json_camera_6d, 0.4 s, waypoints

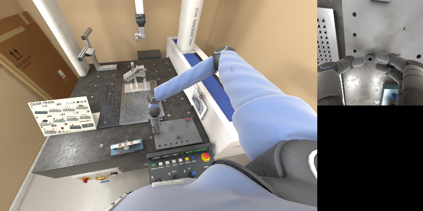R -29 199 953, 0 66 76, 19 74 -64, 29, tips 0 -26 158, 15 25 160, -15 25 160. Base. Camera 874, 0 -66 -75
{"arm": {"position": [-0.029, 0.199, 0.953], "rotation": [0.982, -0.141, 0.127, 0.190, 0.742, -0.643], "gripper": 0.029, "thumb": [0.000, -0.026, 0.158], "index": [0.015, 0.025, 0.160], "middle": [-0.015, 0.025, 0.160]}, "base": [0.000, 0.000, 0.000]}

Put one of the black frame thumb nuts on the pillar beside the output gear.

{"arm": {"position": [-0.030, 0.210, 0.966], "rotation": [0.982, -0.141, 0.128, 0.190, 0.742, -0.642], "gripper": 0.029, "thumb": [0.000, -0.026, 0.158], "index": [0.015, 0.025, 0.160], "middle": [-0.015, 0.025, 0.160]}, "base": [0.000, 0.000, 0.000]}
